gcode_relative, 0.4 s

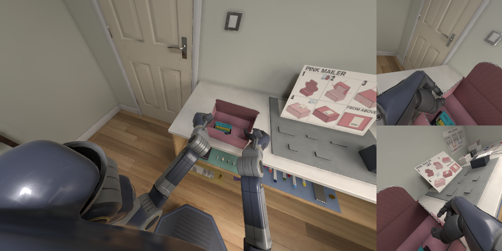R 557 -108 111, 81 42 -40, 46 -89 0, 16, tips 16 25 125, 15 69 126, 7 43 74, -10 40 66, -22 39 60. L 571 97 112, 81 -43 -40, -47 -88 0, 0, tips 15 -36 125, 17 -51 125, 6 -45 63, -10 -43 55, -22 -42 51. Base. Head 22 50. Camera 103 29 587, 59 24 -77, 38 -93 0

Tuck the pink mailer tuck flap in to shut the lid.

T1 G91 G1 X-55.6 Y-29.8 Z29.0 A-3.0 B5.5 C7.5 S20.1
T1 M100 (thumb) -1.2 -2.4 0.1
T1 M100 (index) 0.0 4.0 0.0
